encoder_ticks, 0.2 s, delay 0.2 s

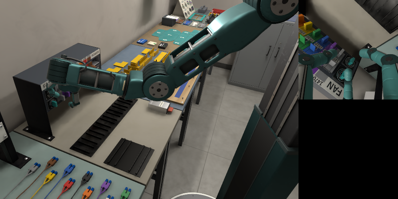R joints 0 40 62 -60 -95 -71, 637 -150 193, 33 -37 -87, 37 90 -25, 51, tips 0 -35 153, 31 18 152, -26 15 151. Torso joints 811. Base. Camera 395 551 684, -8 -81 -58, -100 4 7
2049,2499,2759,1365,965,1239,51,0,-35,153,31,18,152,-26,15,151,811,0,0,2048

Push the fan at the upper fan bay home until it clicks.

2066,2585,2580,1371,1022,1309,56,0,-35,153,30,18,153,-34,20,153,811,0,0,2049
